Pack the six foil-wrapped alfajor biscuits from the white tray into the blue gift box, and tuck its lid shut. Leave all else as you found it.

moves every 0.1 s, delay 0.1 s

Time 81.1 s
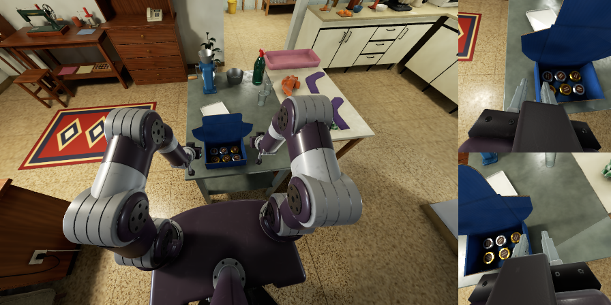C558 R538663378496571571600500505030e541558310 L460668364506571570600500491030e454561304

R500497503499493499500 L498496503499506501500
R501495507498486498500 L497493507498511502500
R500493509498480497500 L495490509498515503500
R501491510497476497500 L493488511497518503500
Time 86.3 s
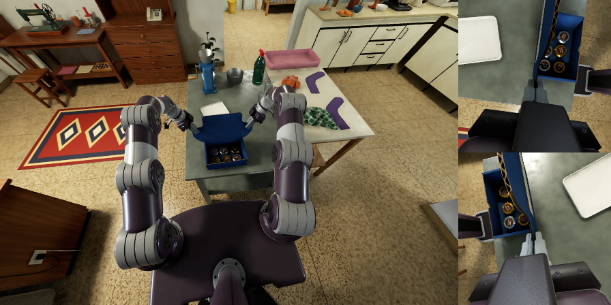C558 R529668404453588494487500599007e551584347 L458668391547588505512500401006e439581329

R499499495502505500500 L500499497502494500500
R499499493503509501500 L501500494503490500500
R499499491503513501500 L502500492503486500500
R499499490503517501500 L502500490504483500500
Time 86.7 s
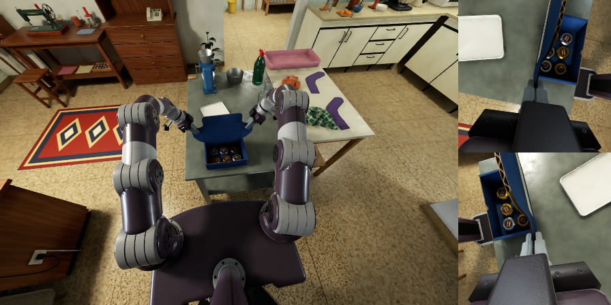C558 R529669403453588500494497600007e551580345 L458668391546588511520502402006e439577328

R498500489504519501500 L503500490504481499500
R498500489504520502500 L503501489504481499500
R497500488504520502500 L504501490505481498500
R497500489504519502500 L504501490505481498500
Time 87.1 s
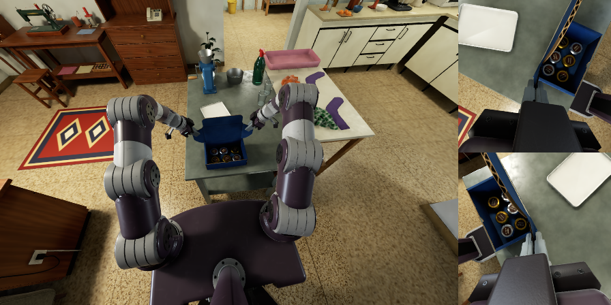C558 R529669400453587515517493598007e551571340 L459668388542587526542507410006e441568323

R496501489503519502500 L505502490504481498500
R496501489503519503500 L505502491504481498500
R496502489504519503500 L506502491505481497500
R495502490504519503500 L506503491505481497500
